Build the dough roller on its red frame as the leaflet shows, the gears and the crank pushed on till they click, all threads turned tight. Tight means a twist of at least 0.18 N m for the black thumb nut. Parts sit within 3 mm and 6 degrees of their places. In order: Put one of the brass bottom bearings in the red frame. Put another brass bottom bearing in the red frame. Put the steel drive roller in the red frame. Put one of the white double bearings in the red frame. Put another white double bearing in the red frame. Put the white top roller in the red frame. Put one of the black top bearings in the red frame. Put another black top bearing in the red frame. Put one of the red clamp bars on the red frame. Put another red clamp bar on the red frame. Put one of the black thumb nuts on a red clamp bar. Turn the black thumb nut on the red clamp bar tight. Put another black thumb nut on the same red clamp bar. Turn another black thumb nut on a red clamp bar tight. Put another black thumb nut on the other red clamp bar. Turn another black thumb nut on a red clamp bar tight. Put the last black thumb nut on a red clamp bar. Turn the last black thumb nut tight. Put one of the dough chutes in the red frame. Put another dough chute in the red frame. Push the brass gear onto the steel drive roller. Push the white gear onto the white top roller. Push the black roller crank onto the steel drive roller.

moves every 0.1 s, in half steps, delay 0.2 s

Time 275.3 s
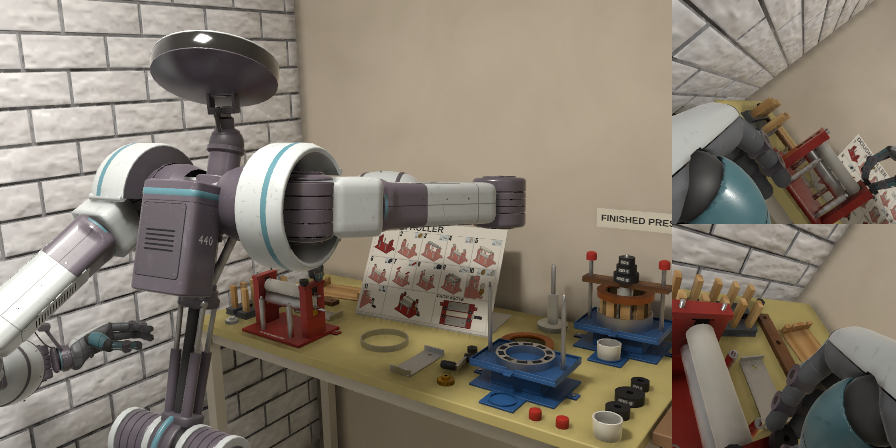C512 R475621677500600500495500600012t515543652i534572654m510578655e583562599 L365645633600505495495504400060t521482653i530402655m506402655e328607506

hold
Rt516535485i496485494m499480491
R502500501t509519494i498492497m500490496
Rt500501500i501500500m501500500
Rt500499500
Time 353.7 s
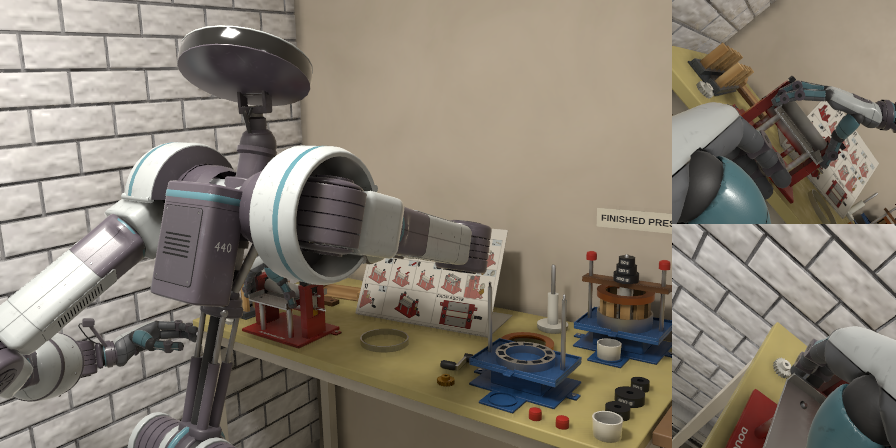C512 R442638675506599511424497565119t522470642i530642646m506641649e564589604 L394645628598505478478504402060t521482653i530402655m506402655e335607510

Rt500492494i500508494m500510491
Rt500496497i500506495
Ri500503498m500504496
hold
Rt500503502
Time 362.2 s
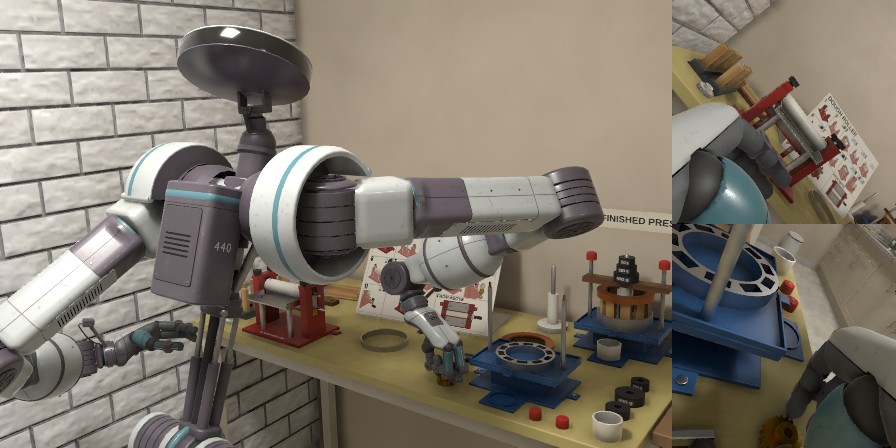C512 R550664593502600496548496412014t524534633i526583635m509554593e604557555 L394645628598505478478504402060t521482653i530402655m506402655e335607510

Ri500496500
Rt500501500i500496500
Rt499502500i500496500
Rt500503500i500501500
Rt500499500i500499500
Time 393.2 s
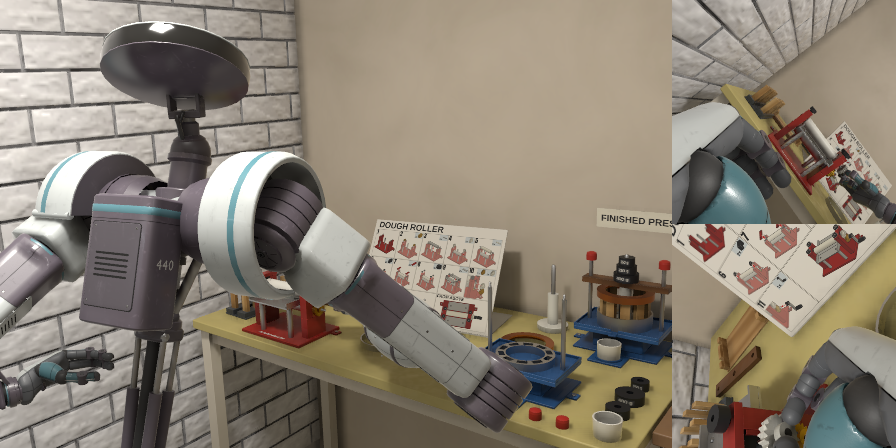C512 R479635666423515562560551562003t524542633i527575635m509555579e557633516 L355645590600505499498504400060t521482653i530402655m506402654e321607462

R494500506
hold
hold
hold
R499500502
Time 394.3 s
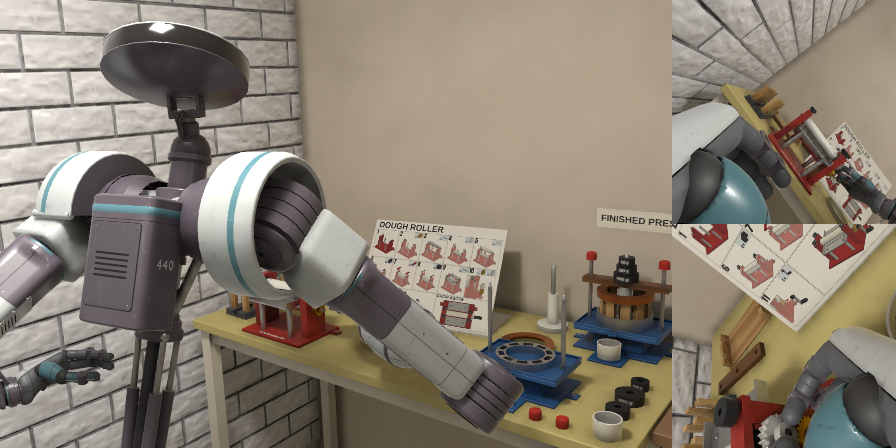C512 R476636669423515562560550562003t524542633i527575635m509555579e555634519 L355645590600505499498504400060t521482653i530402655m506402654e321607462

R486498510
R485500512
R483500513
R479498515
R475498517
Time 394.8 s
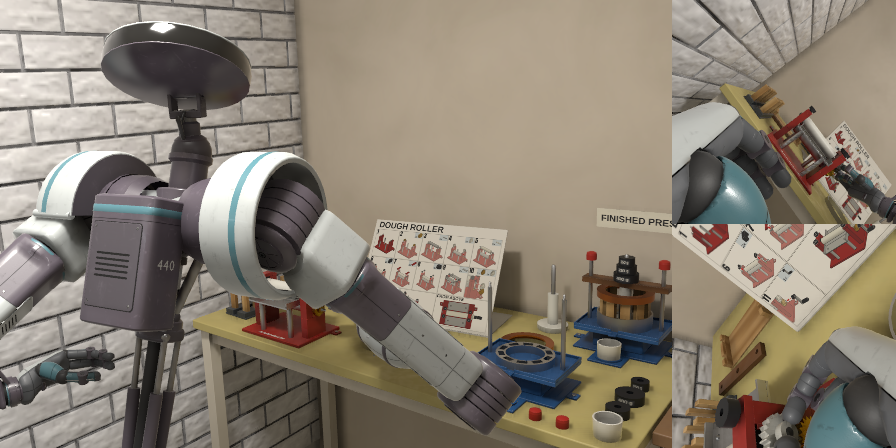C512 R476636669423515562560550562003t524542632i527575634m509555579e554635520 L355645589600505498498504400060t521482653i530402655m506402655e321607462

R498502503500500500500
R497500501
hold
hold
hold
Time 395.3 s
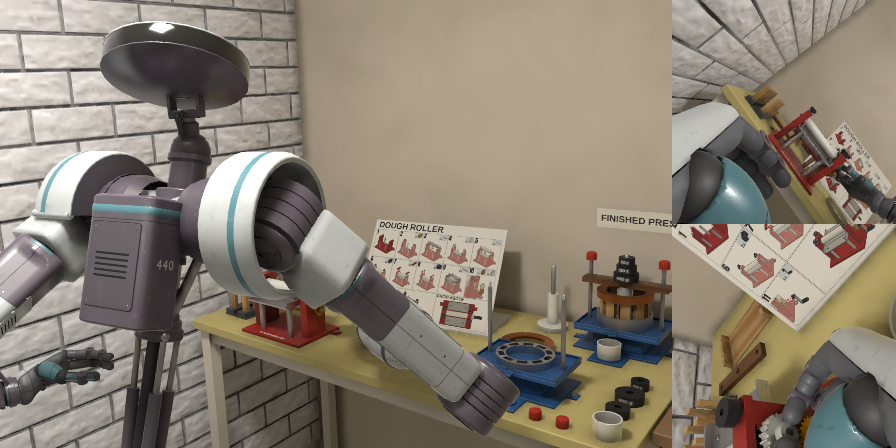C512 R475636669423515562560550562003t524542632i527575634m509555579e554636519 L354645590600505499498504400060t521482653i530402655m506402654e321607462

hold
R493498503500498500500
R494498501
R497498501
R502498497
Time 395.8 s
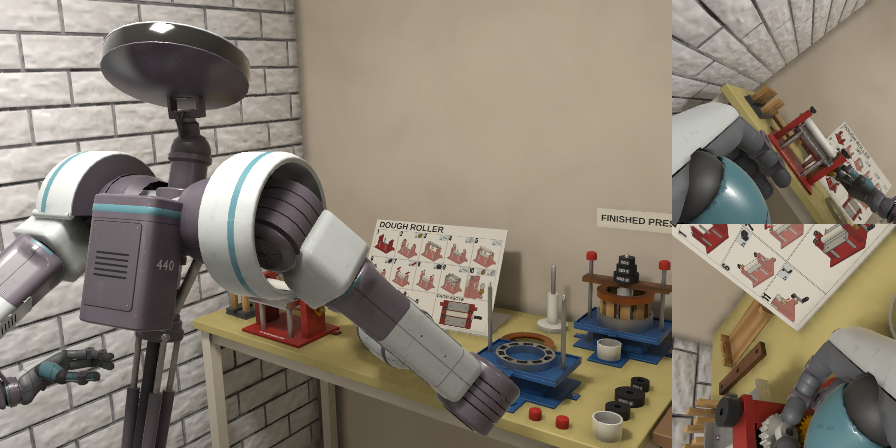C512 R475636669423515562560551562003t524542632i527575634m509555579e554635519 L355645590600505499498504400060t521482653i530402655m506402654e321607462

R504498493
R506500494
R505500496
hold
hold
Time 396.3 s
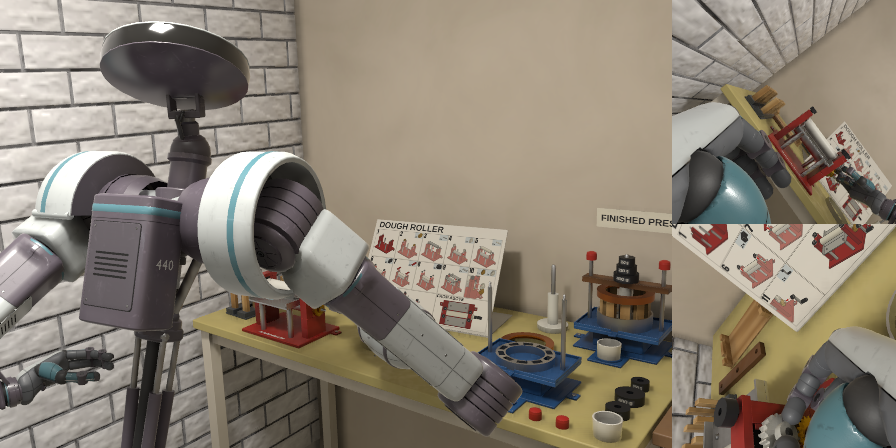C512 R476635668423515562559551563003t524542633i527575635m509555579e555635518 L355645590600505499498504400060t521482653i530402655m506402654e321607462

Rt500503499i500496499
Rt500500499i500499500
Rt500499500i500501500
R501500498
Rt500499500i500502499
Rt500498500i500502500
Rt500494500i499505500m500499505
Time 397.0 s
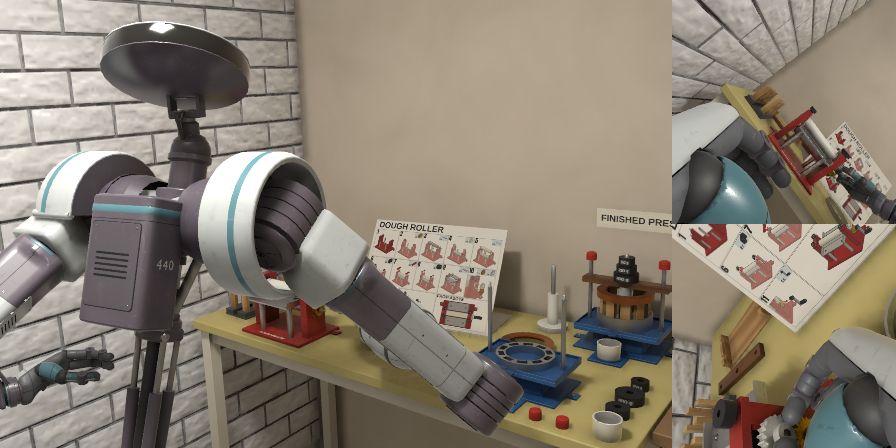C512 R477635668423515562559551563004t524541633i527577635m509555579e555635518 L355645590600505499498504400060t521482653i530402655m506402654e321607462

Rt500491501i499508500m500500507
Ri499506500m500500507
Rm500500507
Rm500500506
Rm500500505
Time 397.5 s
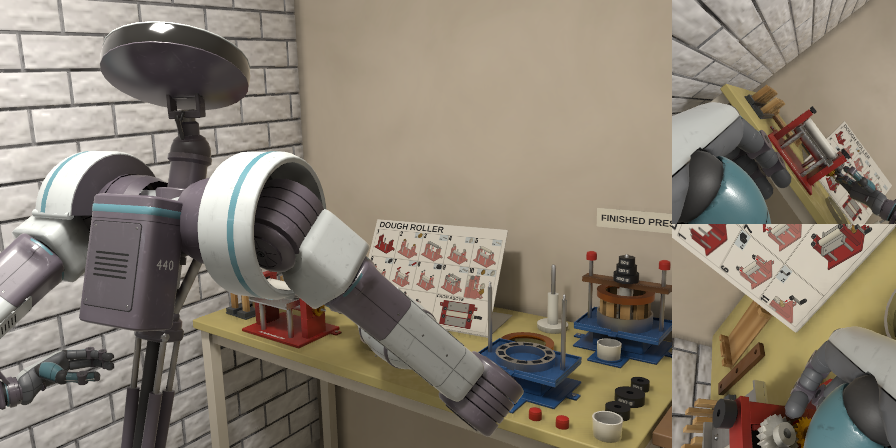C512 R477636668423515562559551563017t524532634i526584635m509554588e555635518 L355645590600505499498504400060t521482653i530402655m506402655e321607462

hold
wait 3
R501500498
hold
hold
hold
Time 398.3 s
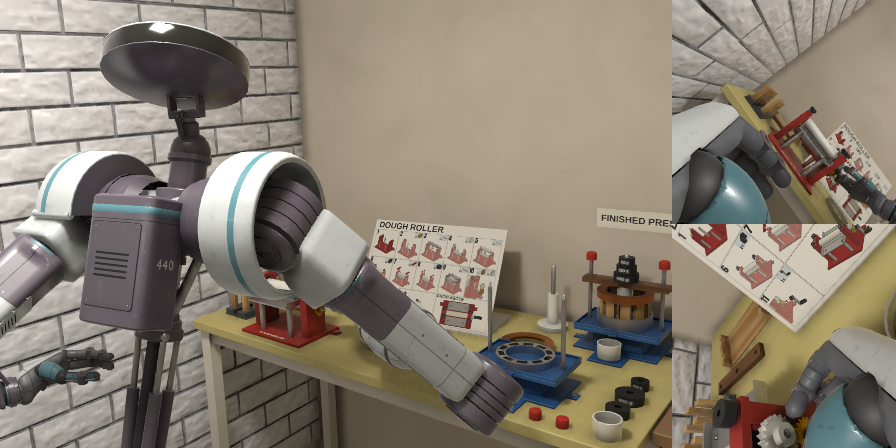C512 R477636668423515562559551563017t524532634i526584635m509554593e555635518 L355645590600505499498504400060t521482653i530402655m506402654e321607462

R517492487
R533486473e532472471
R539486468
R531488472
R517494484
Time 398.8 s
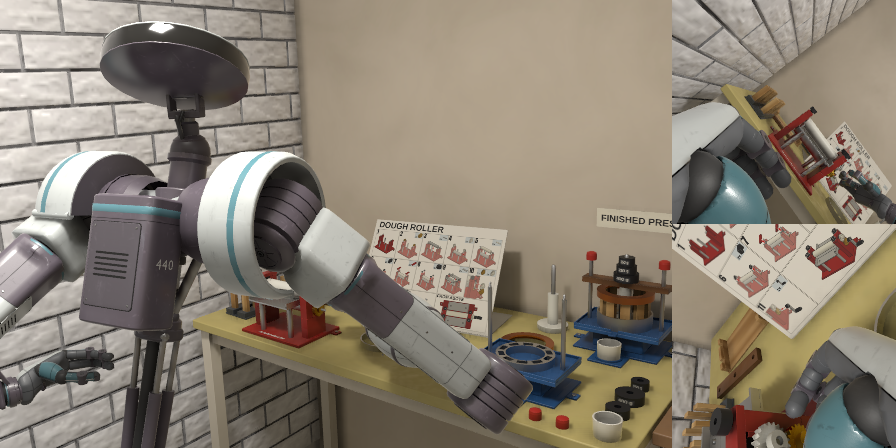C512 R482633663423515562560550562017t524532634i526584635m509554593e560630513 L355645590600505499498504400060t521482653i530402655m506402655e321607462

R505496496
hold
hold
hold
Rt500497505i498505507
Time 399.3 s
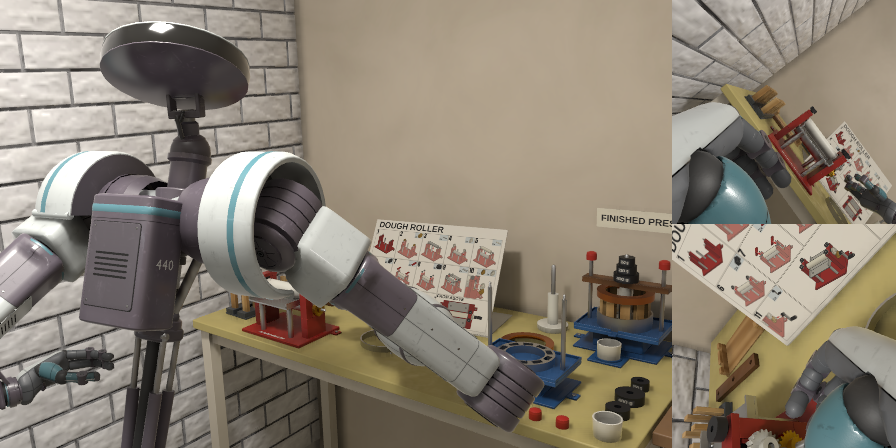C512 R484632661423515562559551562017t524532634i526584635m509554593e562629510 L355645590600505499498504400060t521482653i530402655m506402654e321607462

Rt500485515i496519517
Rt499469519i496534518
Rt500464513i499533510
Rt499472503i500523500
Rt498486499
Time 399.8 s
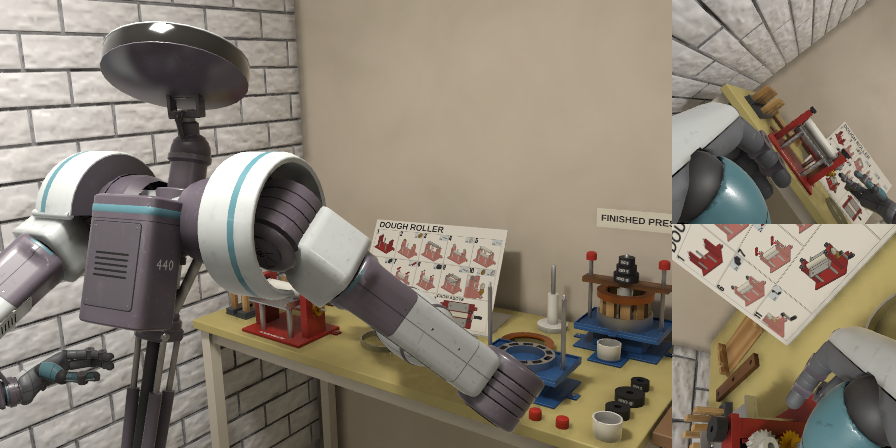C512 R484632661423515562559551563065t523502654i521619655m509554593e562629510 L355645590600505499498504400060t521482653i530402655m506402654e321607462

Rt498493498
hold
R503500499t500504501i500499501
R515502491496496495500t500509501i500495501
R534506479490492489500t500512501i500493502
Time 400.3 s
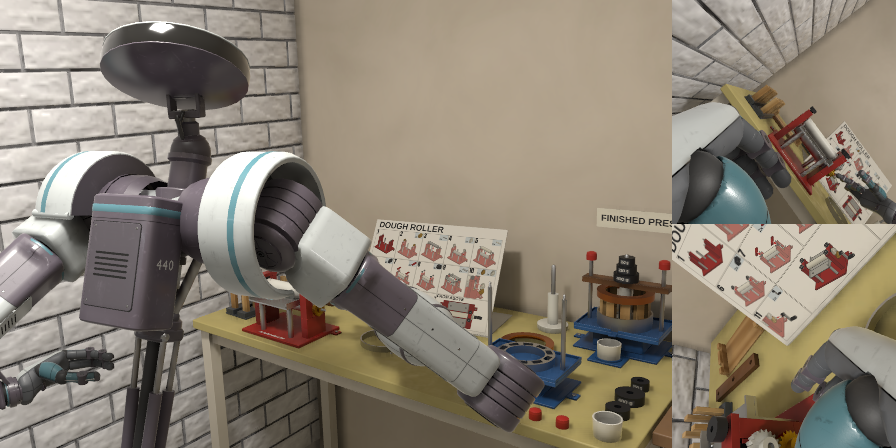C512 R485632661423515562559551563084t521488652i522629653m509554593e562629510 L355645590600505499498504400060t521482653i530402655m506402654e321607462

R561508462479486477500t500511500i500491501
R580512451469480467500t500510500i500490501e586370490
R587508448464474459500t500510500i500490500
R584510448462470455500t500511500i500490500
R574508452462470451500t500511500i500489500
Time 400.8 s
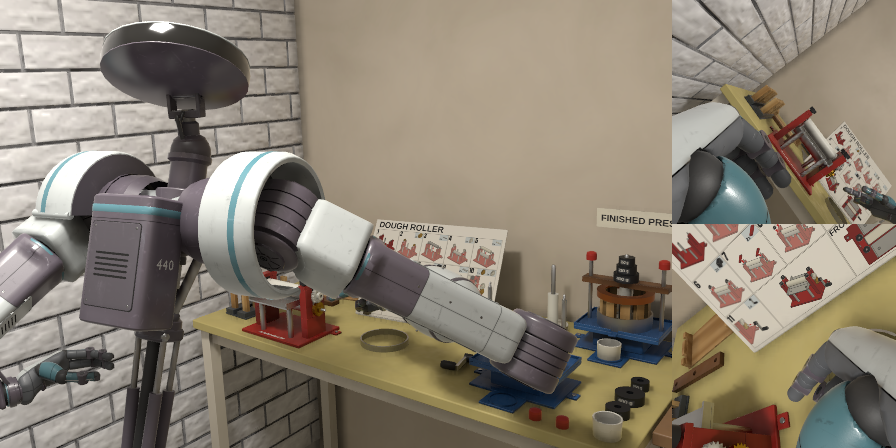C512 R501636650422544544563549561059t522505653i522614655m509554593e579604507 L355645590600505499498504400060t521482653i530402655m506402655e321607462

R569508458466470448500t500511500i500489500
R563508459470470446500t500510500i500489500
R563508459471470444500t500509500i500490500e514452530
R561510458474470444500t500508500i500490500e511456528
R561512458478472441500t500509500i501489500e507466523
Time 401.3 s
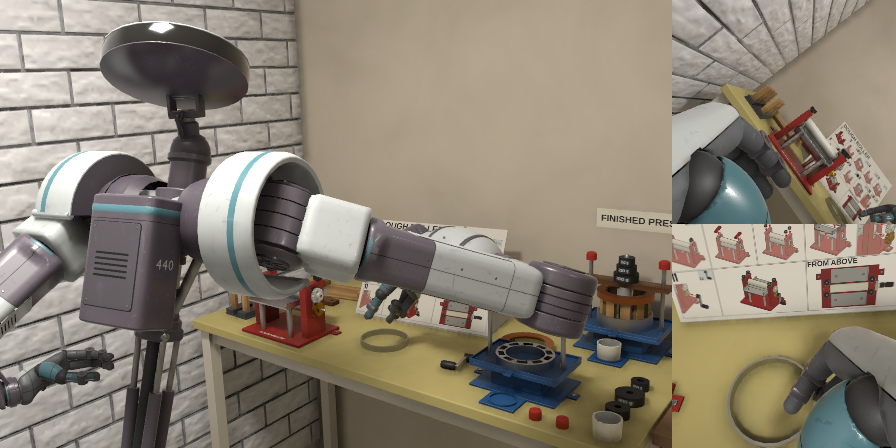C512 R520641636447584507566536566034t522522653i522597655m509554593e586586511 L355645590600505499498504400060t521482653i530402655m506402654e321607462

R561512455481472439500t500502499i500495499e506474513
R563514452483472440500t501517496i503481496m500500497e507476504
R568518448487472440500t500499500i500497500m499500500
R572522444491472443500t500497501i500502501m500500501
R574524442494476449500t500511498i501490498m500500499
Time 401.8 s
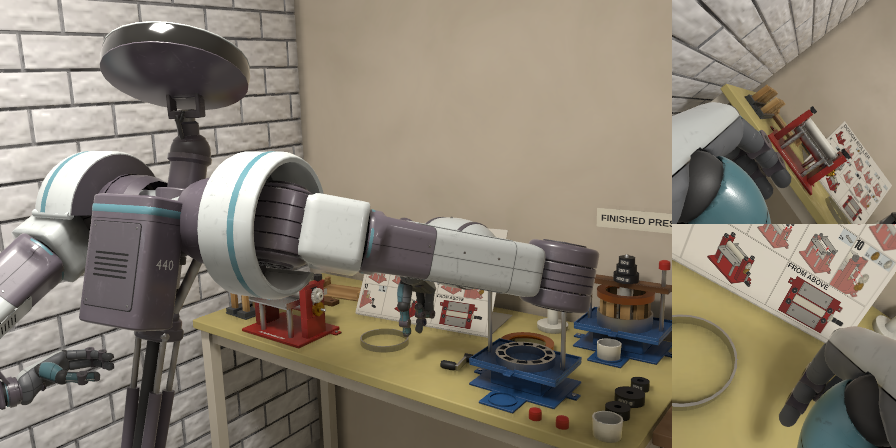C512 R540645623499599486561512579011t522535651i524579653m509554591e588579512 L355645590600505499498504400060t521482653i530402655m506402654e321607462

R568526448496482460500t500499501i500502501m500500501
R545526465499488476500t499498501i499504501
R523524481e501496479
R509516494
Rt500499500
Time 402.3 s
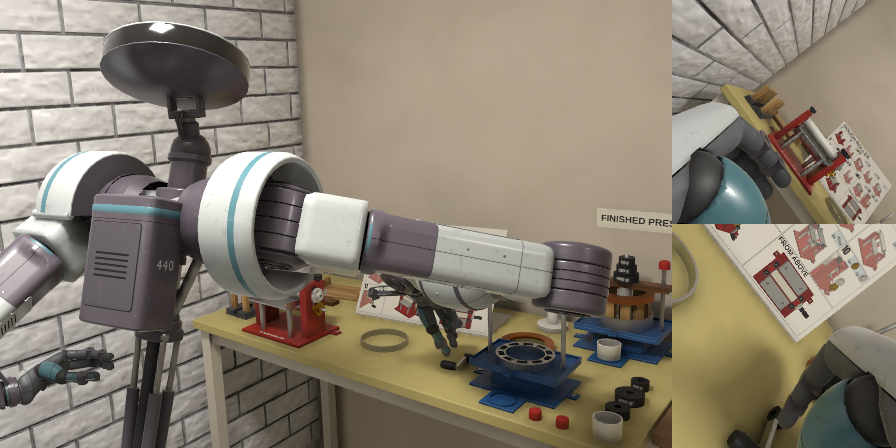C512 R556652611531594485550497587017t521531653i523584655m508554593e589578501 L355645589600505499498504400060t521482653i530402655m506402655e321607462

hold
hold
R494510501
R490522501501502498500
R490532501
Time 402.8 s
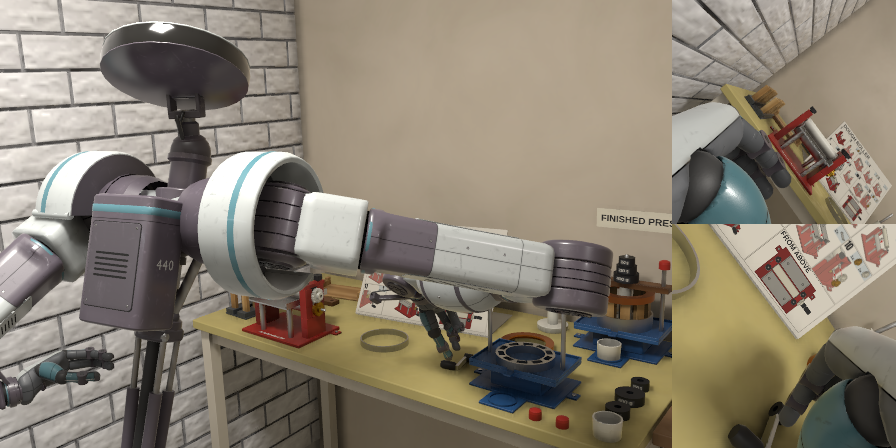C512 R556653611531594485550497587019t521531653i523585655m508554593e589578501 L355645590600505499498504400060t521482653i530402655m506402654e321607462

R493532503
R497526501
R498518499
R500508500
hold
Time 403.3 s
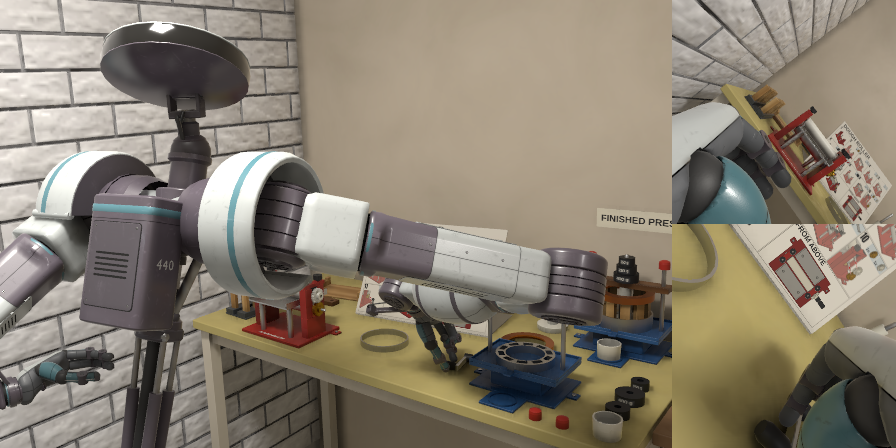C512 R554660612531594485551497586019t521531653i523585655m508554593e587582503 L355645590600505499498504400060t521482653i530402655m506402654e321607462

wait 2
R500504500
R500506500
R498508499
R500500500
R501500498t501500500
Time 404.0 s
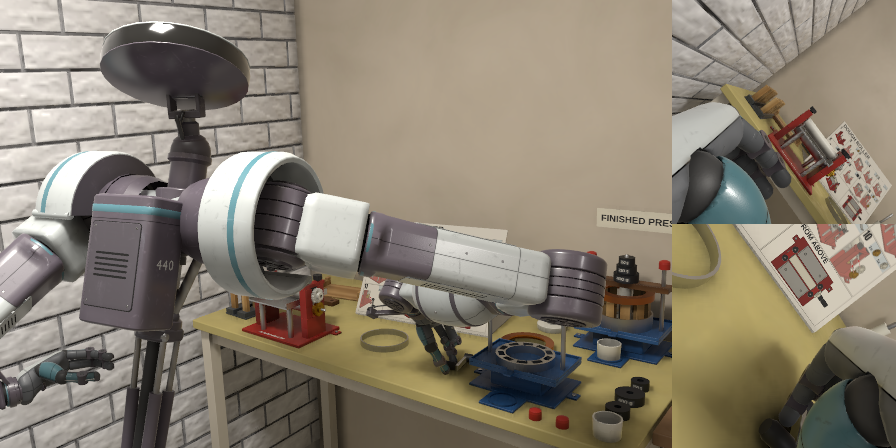C512 R554661612531594485551497586018t520531653i523585655m508554593e587583503 L355645590600505499498504400060t521482653i530402655m506402655e321607462

hold
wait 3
Rt500501500i500498500
R501500498t501504500i501495500
Rt501505500i501494500
Ri500494500
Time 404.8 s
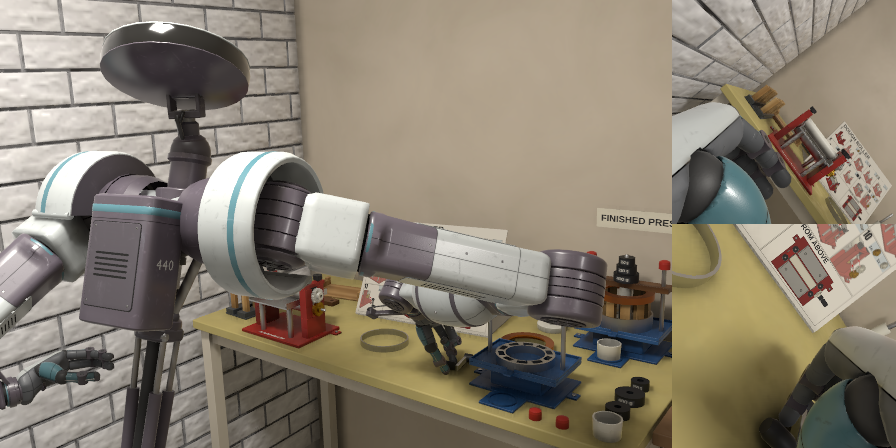C512 R554661611531594485551497586017t521531653i523584655m508554593e587582503 L355645590600505499498504400060t521482653i530402655m506402654e321607462

Rt500504500i500494500
Rt500504500i501494500
Rt500504500i500499500
Rt499500500i500498500
Rt500503499i501494498m500500499
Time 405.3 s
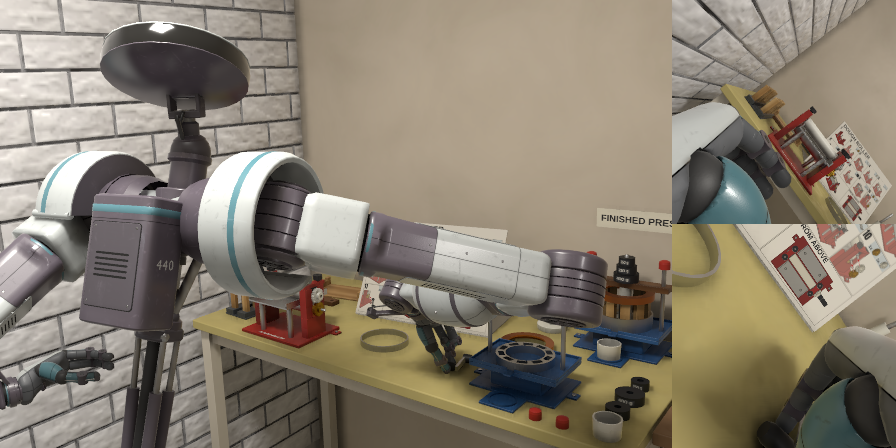C512 R555661611531594485551497586007t522538653i524576655m508554593e587582502 L355645590600505499498504400060t521482653i530402655m506402654e321607462

R500502500t501506498i502490497m500499496
Rt501508498
Rt501509498m500500496
R500502500m500500496
Rm500500496
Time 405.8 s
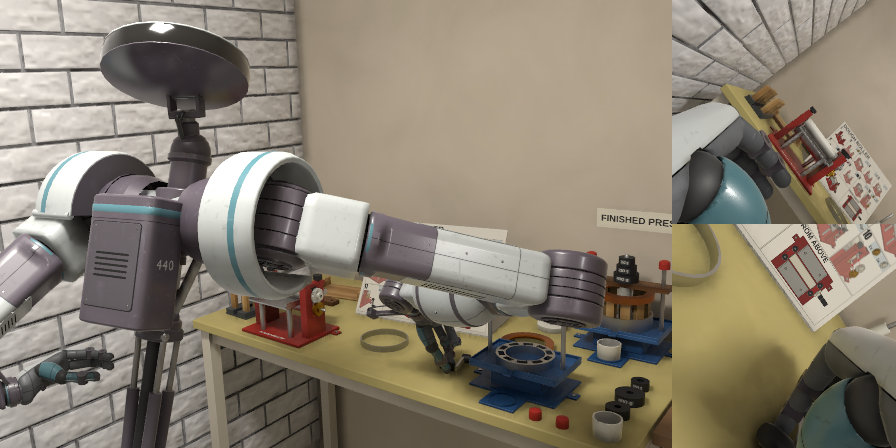C512 R555661611531594485551497586006t521538653i524574655m508554589e587582502 L355645590600505499498504400060t521482653i530402655m506402654e321607462

Rt501508498m500500496
hold
Rm500500496
hold
Rm500500496
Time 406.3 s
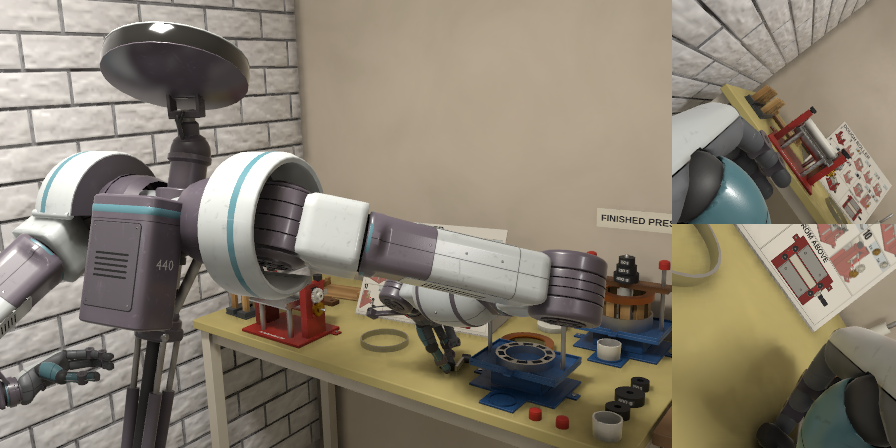C512 R555661611531594485551497586006t521538653i524574655m509554583e587582502 L355645590600505499498504400060t521482653i530402655m506402655e321607462

R502500501
R499484502t502508498m500501498
R498464503500496500500
R485440512500474500500
R471426524498448499500
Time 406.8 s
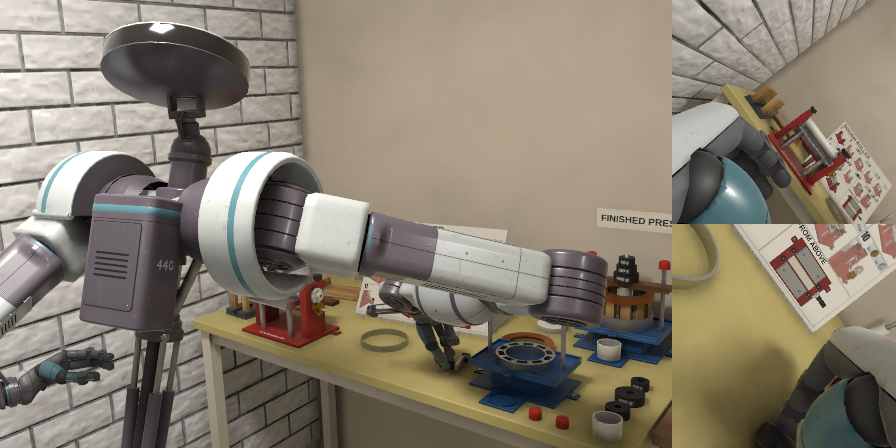C512 R554658612531594486550497587006t522538653i524574655m509555579e588581502 L355645590600505499498504400060t521482653i530402655m506402655e321607462

R460434534498432499500e510452476
R456452541499428502500e509458482
R456470541499428502500e507468488
R458480542499426502500e505474496
R460484541499426502500e504474505
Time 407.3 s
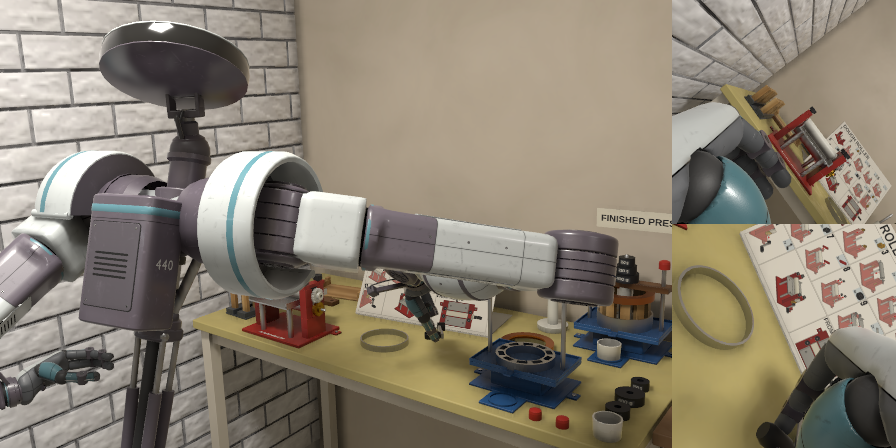C512 R544643621535593504493498600006t522538653i524574655m509555579e590571498 L355645590600505499498504400060t521482653i530402655m506402654e321607462

R460488539499426502500e505472515
R462496535499430502500e503474525
R466496536499434502500e503470537
R469496535499436502500e502464546
R471498531499440502500e500474549
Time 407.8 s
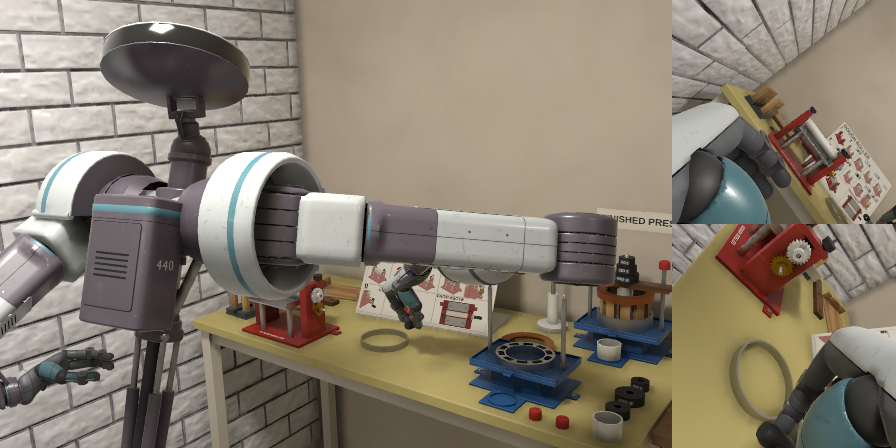C512 R533640632526593524433499574006t522538653i524574655m509555579e591564504 L355645590600505499498504400060t521482653i530402655m506402654e321607462

R473496533499444502500e498490553
R473502533499442502500e493514557
R469500535499438502500e488530565
R467498538499434502500e482532578
R463502541498430499500e477530594
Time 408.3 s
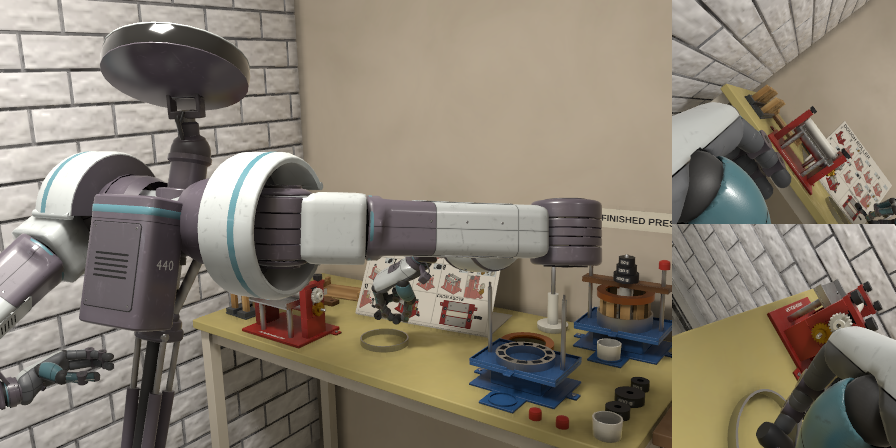C512 R525640641509593534404499527006t522538653i524574655m509555579e590564518 L355645590600505499498504400060t521482653i530402655m506402655e321607462

R460500546498428499500e470526606
R458500549498428499500e461522617
R456500553500428500500e451516625
R452502555499428497500e439510632
R447504559499430497500e428506634
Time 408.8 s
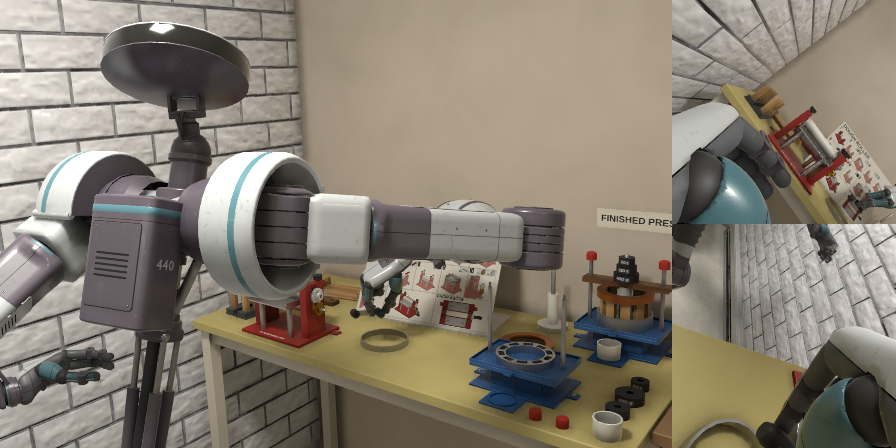C512 R513640654485593533408499461006t522538653i524574655m509555579e581570547 L355645590600505499498504400060t521482653i530402655m506402655e321607462

R442504563499436497500e419502631
R449506556499456497500e427502603
R461506540500480496500e451500564
R481506519500494496500
R495502504
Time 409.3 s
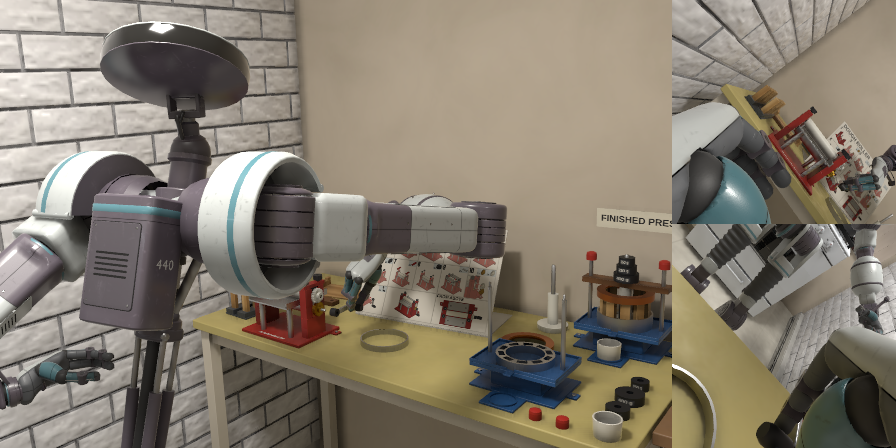C512 R499641668472593523436500423006t522538653i524574655m509555579e563572575 L354645590600505498498504400060t521482653i530402655m506402654e321607462

hold
R500500500
hold
hold
hold
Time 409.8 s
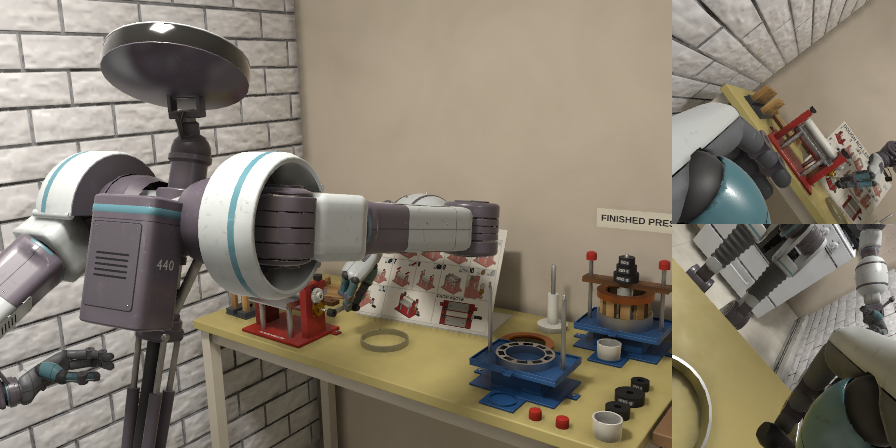C512 R498641668473593523436501423006t522538653i524574655m509555579e562572576 L355645590600505499498504400060t521482653i530402655m506402655e321607462

R497500501
hold
hold
hold
R499498502501504503500
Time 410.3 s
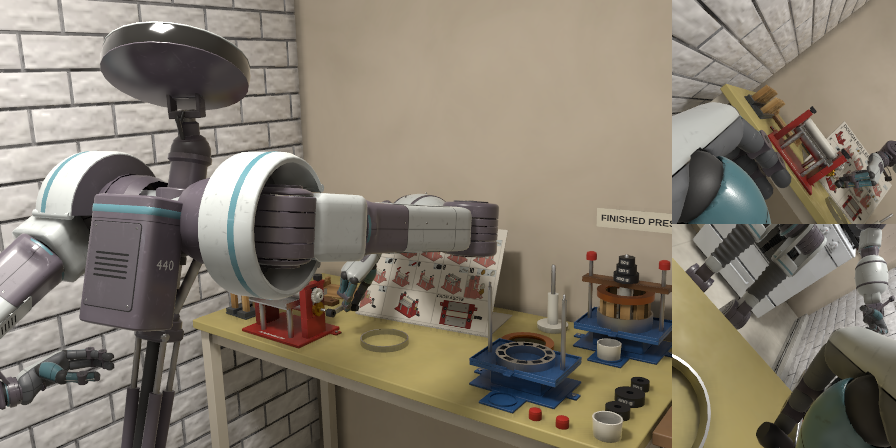C512 R498641668473593523436501423006t522538653i524574655m509555579e562572577 L355645590600505499498504400060t521482653i530402655m506402655e321607462

R498498503504512505500
R495498504504514505500
R494498506
R493500507t502508498i500493498m500501500
R490502508502500501500
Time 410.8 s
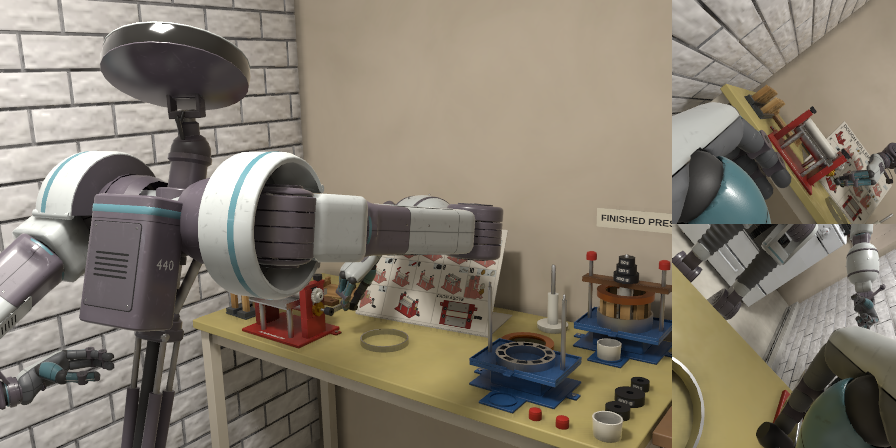C512 R497641670472592527430500428006t522538653i524574655m509555579e563573575 L355645589600505499498504400060t521482653i530402655m506402655e321607462

R490500508
R491500506
R493500507
R491500506
R492498505
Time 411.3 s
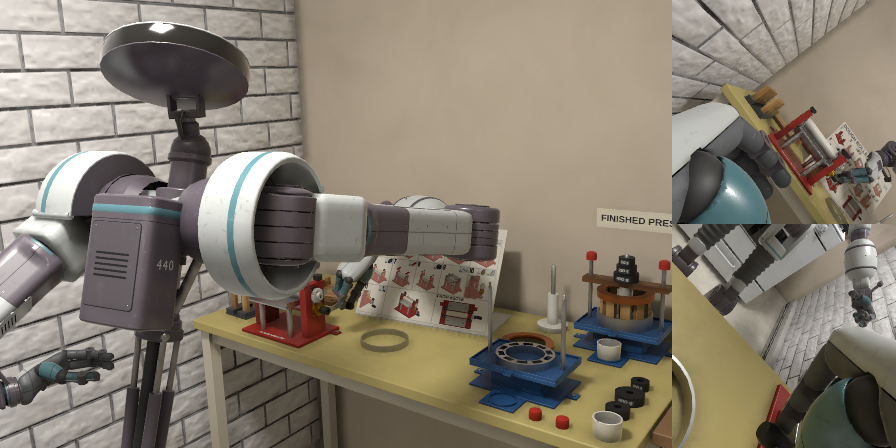C512 R495641672472592528430500428006t522538653i524574655m509556579e562574576 L355645590600505499498504400060t521482653i530402655m506402654e321607462

hold
hold
hold
R499502502t502507498i501494498
R498506503t502506499i501494499
R495508504t501506499i500495499
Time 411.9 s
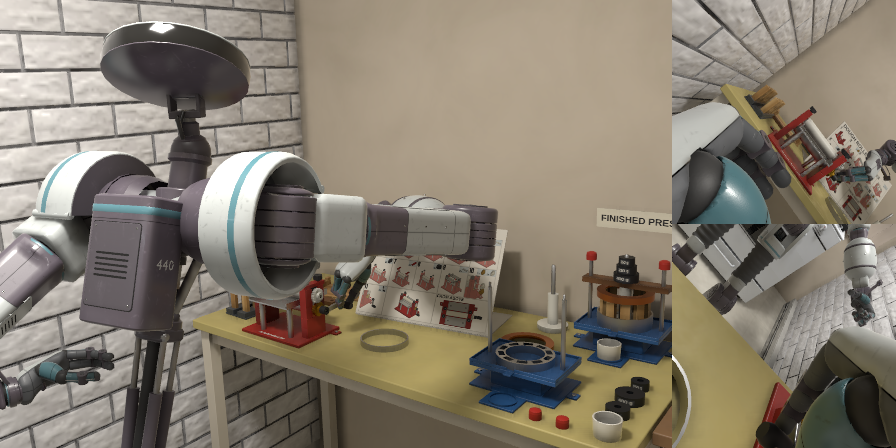C512 R494641672472592528431500428006t522538653i524574655m509556579e561574577 L355645590600505499498504400060t521482653i530402655m506402654e321607462

R493508503t501505499m500500501
R492506505i500496499m500499502
R494506506t500506499e495496509
R493504507m500500502
R490500508t498506498i500497499
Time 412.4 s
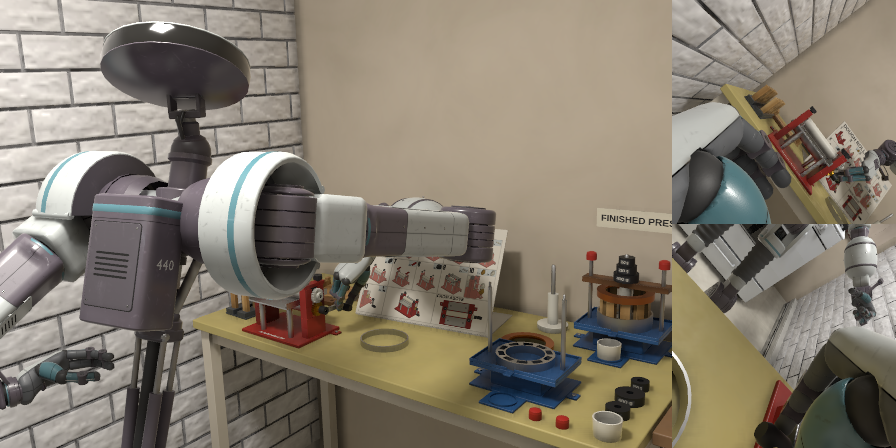C512 R493642673472592527431500428007t525537653i524574655m509555580e560575578 L355645590600505499498504400060t521482653i530402655m506402654e321607462

R490500508m500500501
R488500509
R489500507t499506499m500500501
hold
hold
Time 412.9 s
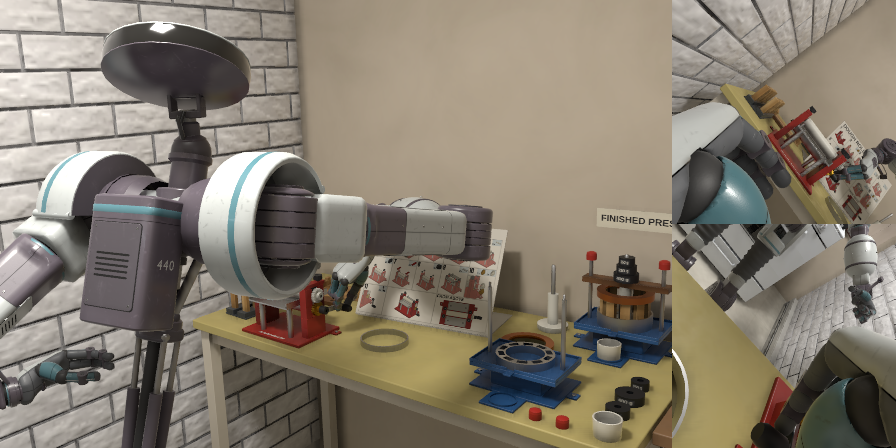C512 R492643674472592527431500428008t523536653i524573655m509555582e559574580 L355645590600505498498504400060t521482653i530402655m506402654e321607462

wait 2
R491500504t500504499i500499500
R489498503t500501500i500499500
R487498502t500499500i500501500
R488498500i499502500
R488498500t500500499i499503500
R488496500t500500499i499505501
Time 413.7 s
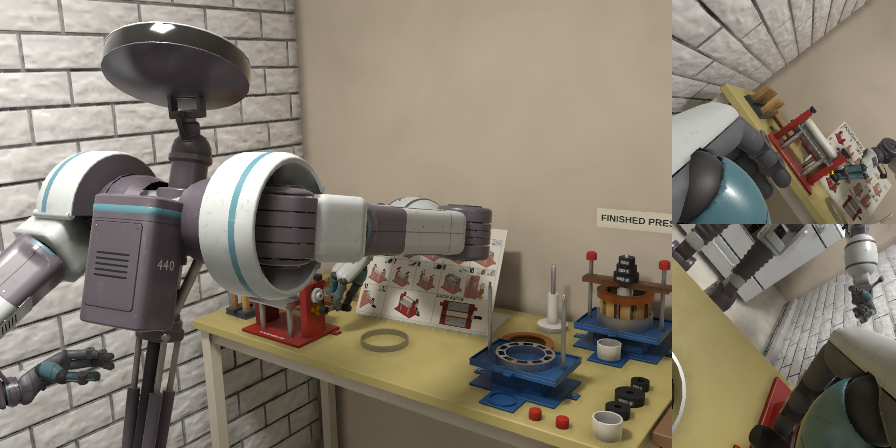C512 R491643674472592527431501428009t523534654i525571654m509555582e559574579 L355645590600505499498504400060t521482653i530402655m506402655e321607462

R488496500t500497500i498509501
R489496498t499494500i496518501m500499505
R489496498t499491500i495525501m500499507
R488496497t499490500i494532501m500500503
R485498498t500491500i494535500m500500503
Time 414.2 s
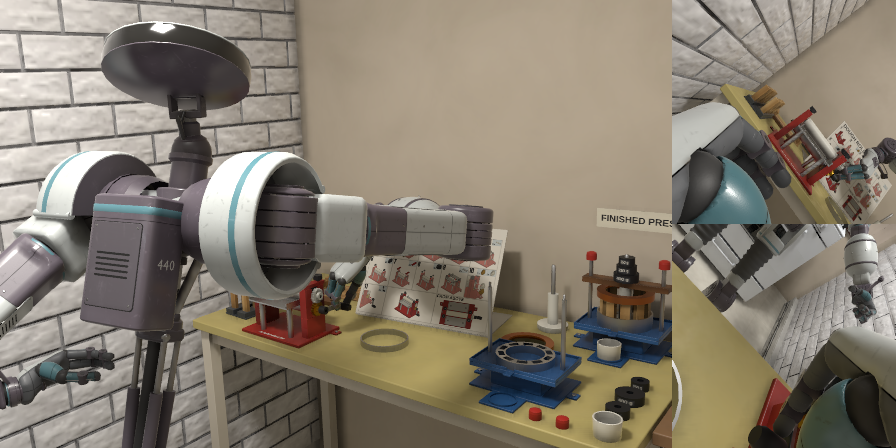C512 R491642673473592527431501428015t522528654i525573652m509555585e559574579 L355645590600505499498504400060t521482653i530402655m506402654e321607462

R482498498i493535500m500500503
R482496498t500498499i493533499m500500505
R479496499t500501500i493530499
R478498501t500501500i493527499
R478498501i492524499
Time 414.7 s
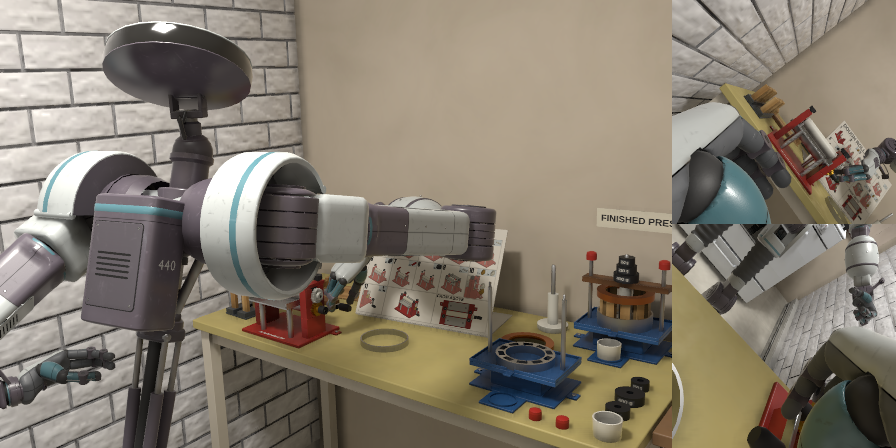C512 R491641672473592527431501428036t522519653i523596653m509554592e560574578 L355645590600505498498504400060t521482653i530402655m506402654e321607462

hold
Ri491524499
hold
Ri491521498
Ri490520498
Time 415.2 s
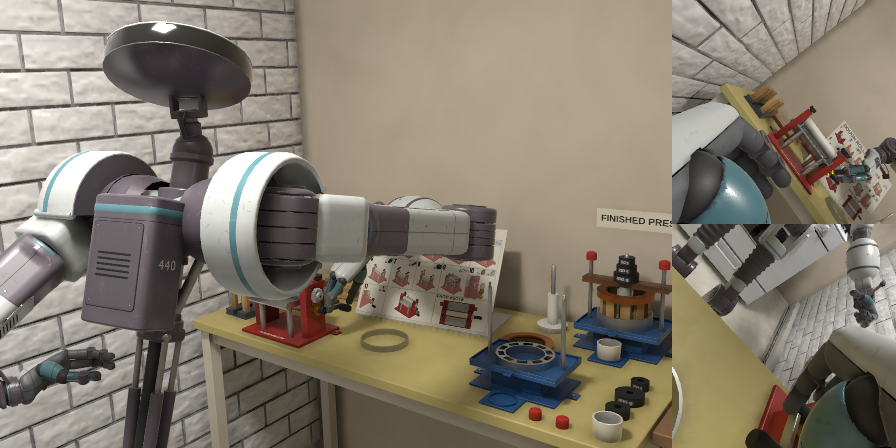C512 R491641671473592527432501427037t522519653i523599654m509555593e560574578 L355645589600505499498504400060t521482653i530402655m506402654e321607462

R476500504
Ri490519498
Ri490519497
Ri490519497
hold
Ri489519497
Ri489518497
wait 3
Ri490517497
hold
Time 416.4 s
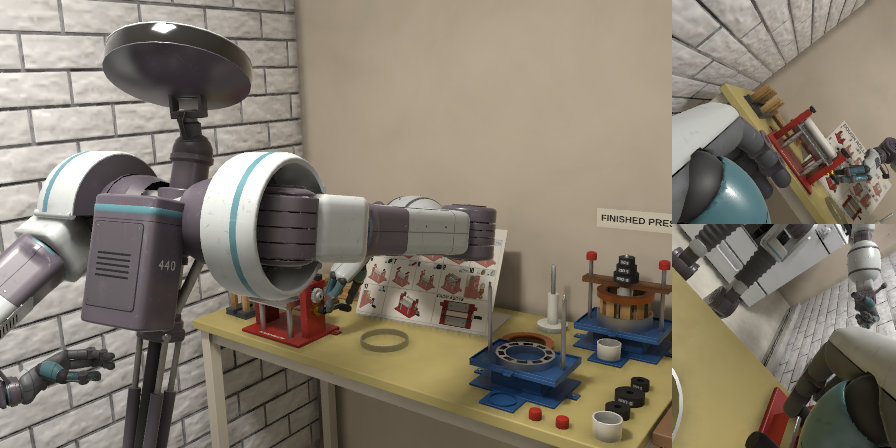C512 R491641671473592526432501426036t521519653i521597655m509555593e560574578 L355645589600505499498504400060t521482653i530402655m506402654e321607462

hold
hold
R479498508
Ri490516498
hold
hold
Ri490515499
hold
hold
hold
Ri490515498
hold
hold
hold
Ri490514498
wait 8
Ri491514498
hold
hold
hold
Ri491513499
hold
hold
hold
hold
hold
R481498507i491514498
R492498497t500498500i491516498
R508494484e522496476
R533476466i494509499e537484459
R549452455i497499499e546474449
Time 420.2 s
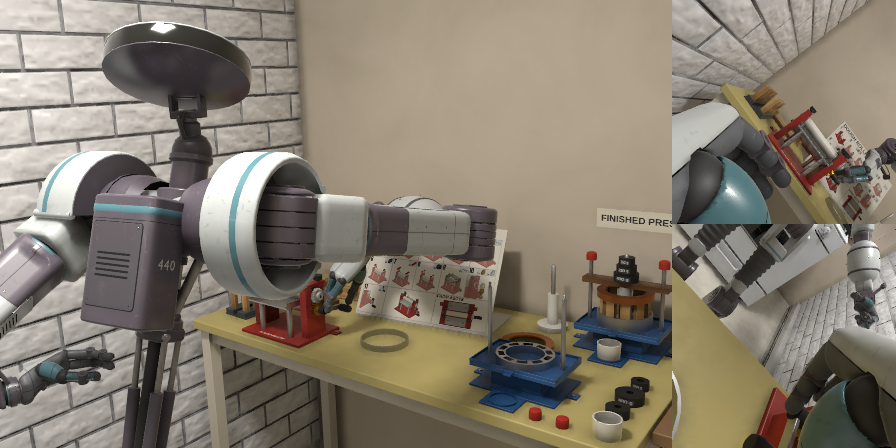C512 R491641670472592527432501427042t521518653i520606655m509555593e562573576 L354645590600505499499504400060t521482653i530402655m506402654e321607462

R548424461i501489500e542464455
R533408473i502489500e530456471
R522406483i501493500e522456480
R516414486e515460483
R512438489e509472489
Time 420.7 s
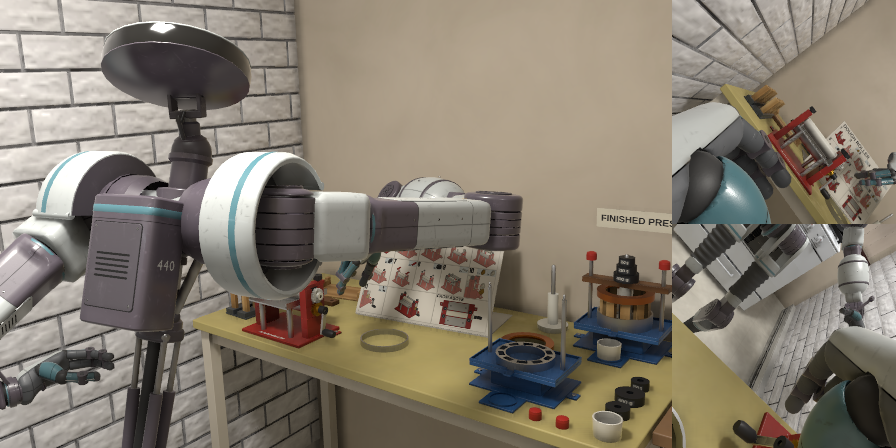C512 R501621661472592528430501428039t521517653i521600654m509555593e572563566 L355645589600505499498504400060t521482653i530402655m506402654e321607462

R509460494e505482496
R505486496
hold
hold
hold
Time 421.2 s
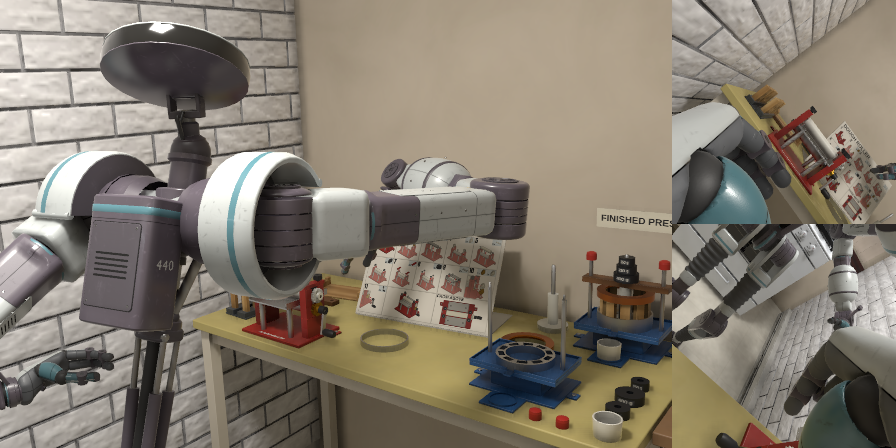C512 R503611659472592528430501428039t521517653i521599654m509555593e573559564 L355645590600505499498504400060t521482653i530402655m506402654e321607462

hold
hold
hold
hold
hold
